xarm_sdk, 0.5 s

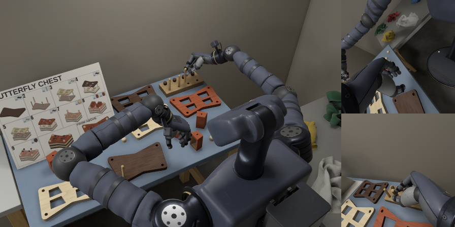R 719 -319 119, 8 77 -63, 99 -11 0, 0, tips 15 33 125, 16 53 126, 7 44 66, -10 42 59, -22 40 54. L 382 -19 141, 3 12 -99, 25 96 12, 31, tips 16 -24 124, 21 -70 125, 4 -70 125, -12 -71 122, -27 -72 109. Base. Camera -297 500 1147, 57 -42 -71, -58 -81 1
right.set_servo_cartesian([719.0, -319.0, 118.7, -179.8, -51.1, 83.6])
right.set_gripper_position(4)
right.move_thumb(14.9, 33.2, 125.1)
right.move_index(16.3, 53.3, 126.1)
right.move_middle(6.6, 44.0, 66.4)
right.move_ring(-10.0, 41.5, 59.3)
right.move_little(-21.6, 40.2, 53.6)
left.set_servo_cartesian([381.5, -19.4, 141.3, 173.1, 0.0, 165.1])
left.set_gripper_position(277)
left.move_thumb(15.5, -23.6, 124.4)
left.move_index(20.9, -69.8, 125.3)
left.move_middle(4.1, -70.2, 124.8)
left.move_ring(-12.4, -70.9, 121.7)
left.move_little(-27.3, -72.5, 109.2)
base.move(0.0, 0.0, 0.0)

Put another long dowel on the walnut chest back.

right.set_servo_cartesian([680.2, -223.1, 123.3, -179.1, -51.4, 104.3])
right.set_gripper_position(1)
right.move_thumb(15.7, 42.8, 122.8)
right.move_index(17.2, 46.2, 124.3)
right.move_middle(6.5, 44.0, 66.3)
right.move_ring(-10.4, 41.0, 59.9)
right.move_little(-21.0, 40.2, 53.8)
left.set_servo_cartesian([381.5, -19.3, 141.4, 173.1, 0.1, 165.1])
left.move_thumb(15.3, -23.6, 123.7)
left.move_index(20.9, -69.8, 125.2)
left.move_middle(4.1, -70.4, 124.9)
left.move_ring(-12.5, -71.2, 121.7)
left.move_little(-27.3, -72.3, 109.2)
